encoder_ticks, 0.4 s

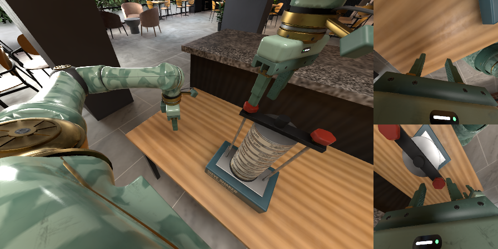R joints 132 -3 -97 71 -96 114 151, 465 70 399, 0 0 -100, -90 43 0, 51. L joints 78 73 -71 124 118 -110 -138, 408 329 174, 1 -1 -100, -69 -73 0, 50. Torso joints 262. Base. Camera 159 52 575, 51 43 -74, 64 -77 0
3548,2016,949,2854,959,3344,3763,51,2932,2877,1237,3461,3390,797,481,50,262,0,0,2048

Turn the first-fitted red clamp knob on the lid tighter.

3561,2220,947,3074,957,3325,3690,51,2932,2878,1237,3462,3390,797,482,50,262,0,0,2048
